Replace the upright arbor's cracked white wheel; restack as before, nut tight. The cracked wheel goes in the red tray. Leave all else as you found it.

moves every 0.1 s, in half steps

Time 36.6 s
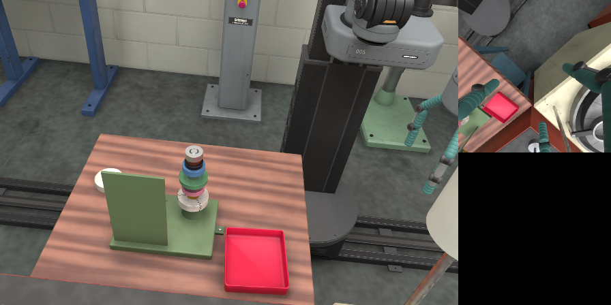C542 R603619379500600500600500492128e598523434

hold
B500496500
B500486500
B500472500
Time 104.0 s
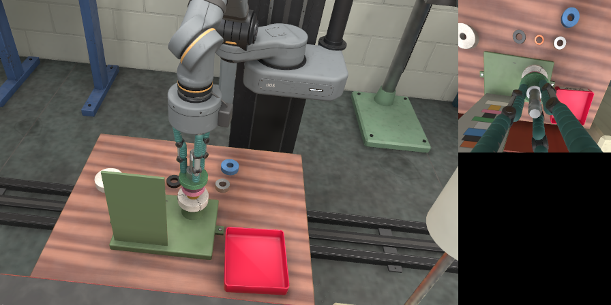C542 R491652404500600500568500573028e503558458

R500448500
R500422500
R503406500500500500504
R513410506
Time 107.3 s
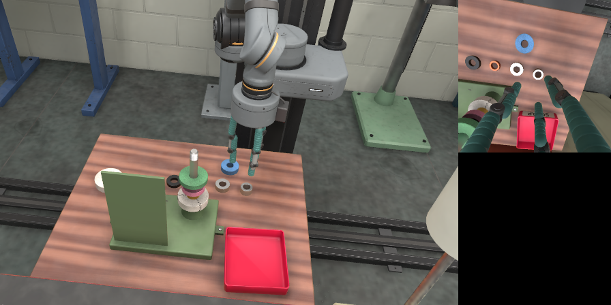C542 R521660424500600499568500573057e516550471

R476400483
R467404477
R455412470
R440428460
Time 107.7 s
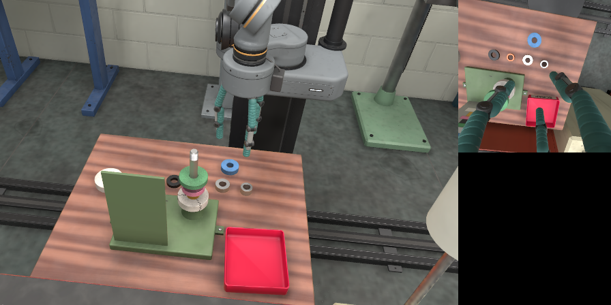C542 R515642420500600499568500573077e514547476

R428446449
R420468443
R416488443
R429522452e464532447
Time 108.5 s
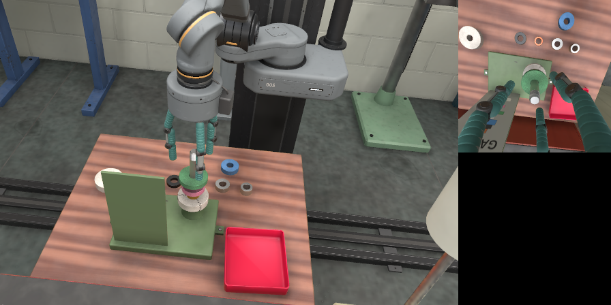C542 R491647404500600501568499573077e503557459

R500564500497500500477
R500536500
R500514500
R500502500500500500500
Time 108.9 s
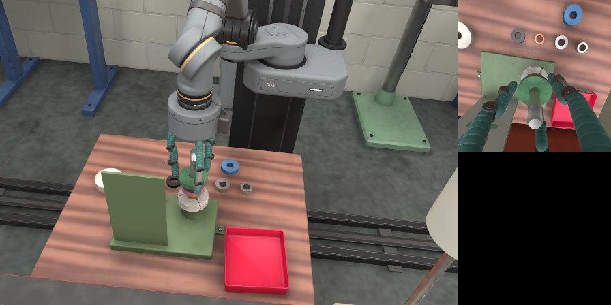C542 R491656404500600500568500573063e502559457

hold
hold
hold
R500500500500500500492
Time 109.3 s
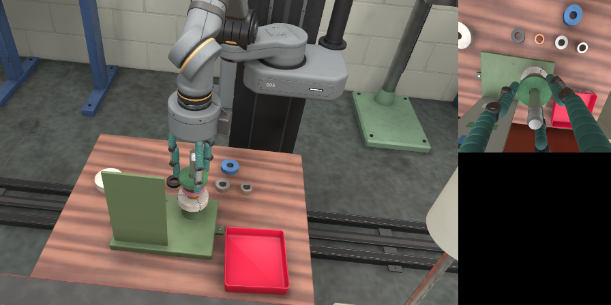C542 R491656404500600500568500573061e502559457

hold
hold
R500472500
R500442500
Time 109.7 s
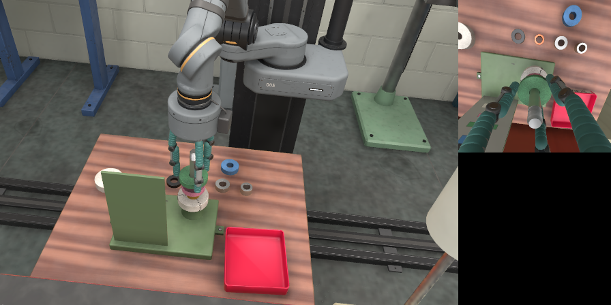C542 R491654404500600500568500573061e503558457

R500414500
R502400501
R500400510
R501414526
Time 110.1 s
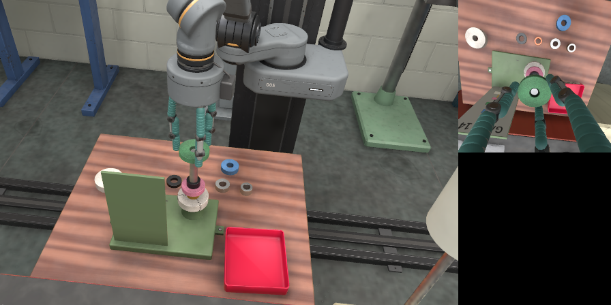C542 R490634404500600499568500573061e505553462

R503450561
R502486590
R502516604
R503536600
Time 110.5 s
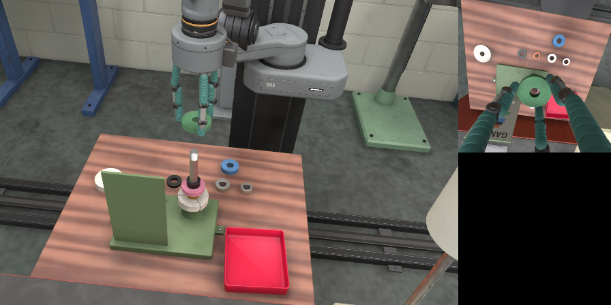C542 R491629421500600499568501573061e506547478

R504558588
R502574573e491500547
R501588557
R500596544
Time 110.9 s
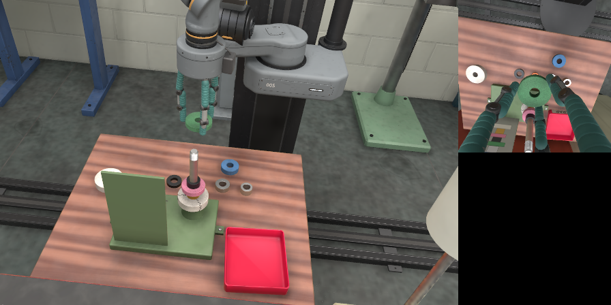C542 R491645438500600500568500573061e505546489

R502598536
R501600533
R501600533
R501600530
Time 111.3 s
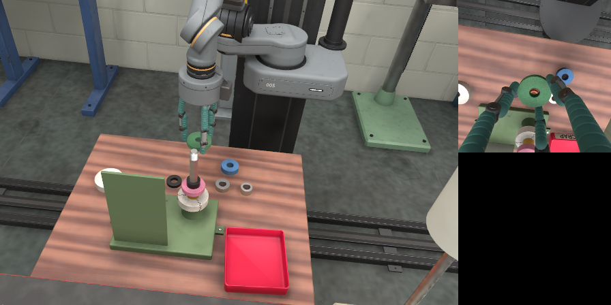C542 R492668445500600500569500573061e502549483

R499598522
R499588512
R499564504
R500538500499498502515
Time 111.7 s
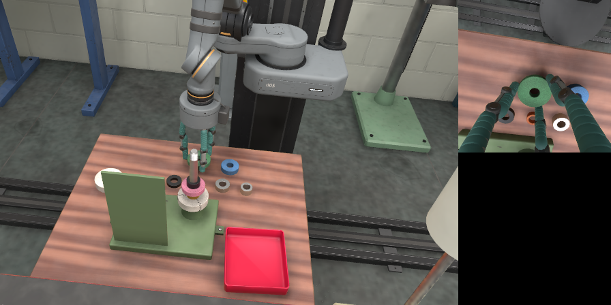C542 R492687449500600500569500573061e498558471

R500516500
R500504500500500500500
hold
hold
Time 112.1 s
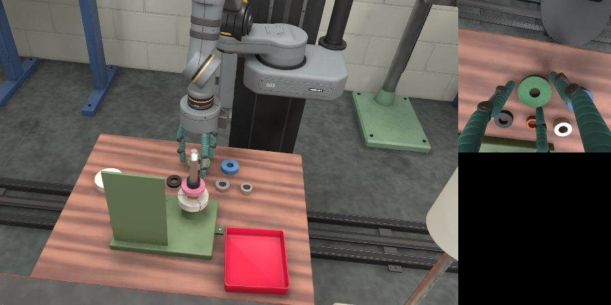C542 R492689449500600500568500573076e497560469

hold
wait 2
R500476500
R500448500
R499422494
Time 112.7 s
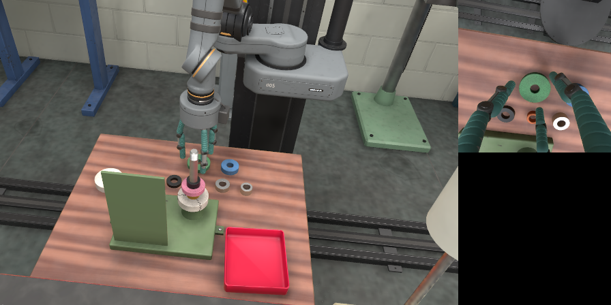C542 R492684449500600500568500573076e499556473

R500408486500500500470
R500404476
R499404470
R500404466
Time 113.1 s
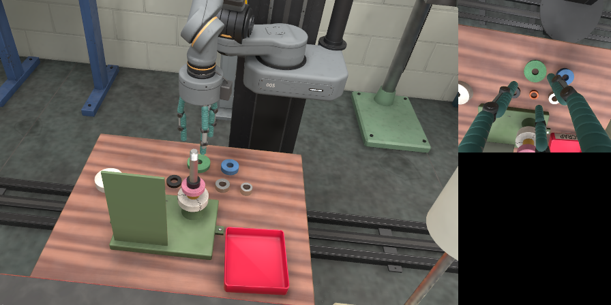C542 R492665445500600499568501573066e503548486

R498404464
R499406460
R499410453
R500422438
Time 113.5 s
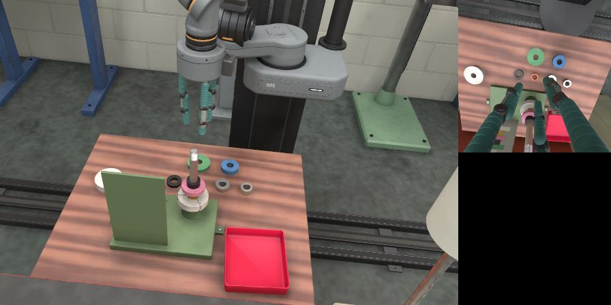C542 R491642436500600499568500573046e506545488

R498434423
R498454410
R498472403
R498490403e492532411
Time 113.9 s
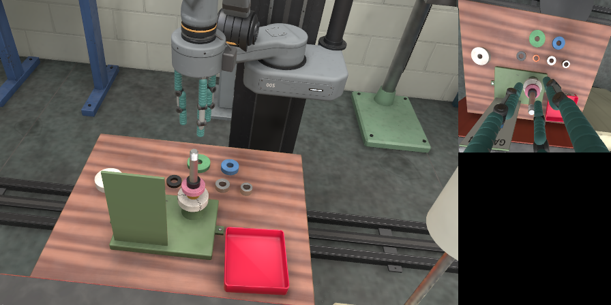C542 R491631417500600500568500573046e506548474

R498512410
R497548439
R499580467
R500596490
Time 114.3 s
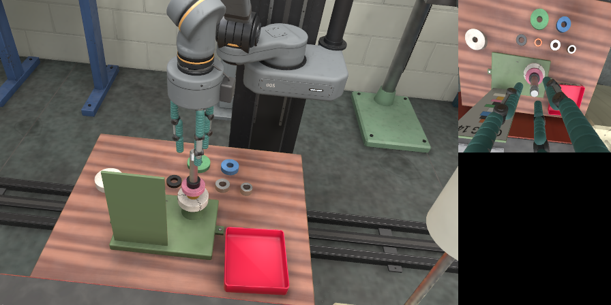C542 R491640404500600501568499573046e504555460

R500598497
R500584500
R500562500498500499477
R500534500
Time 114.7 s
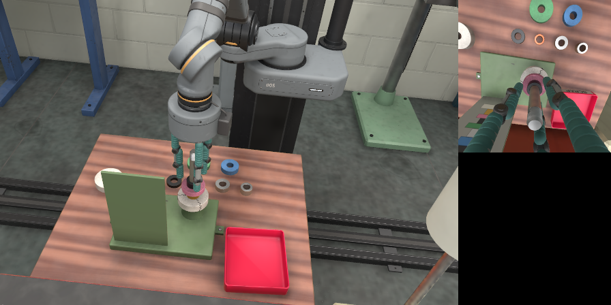C542 R491658404500600500568499573045e502559456

R500512500
R500502500
hold
hold
